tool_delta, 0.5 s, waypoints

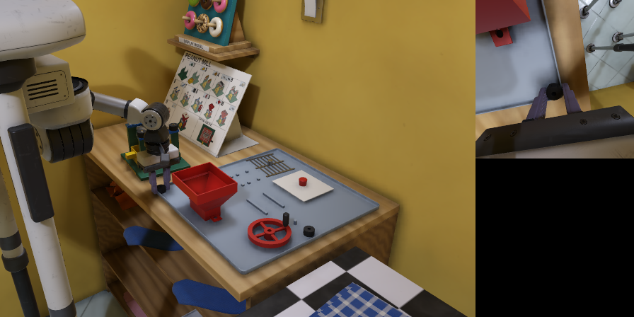R -224 674 1130, -1 100 0, -81 -1 -58, 30. Base. Camera 693, 0 46 89, 100 -1 0

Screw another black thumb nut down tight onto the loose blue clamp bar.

R481490431500500442471 B500500500
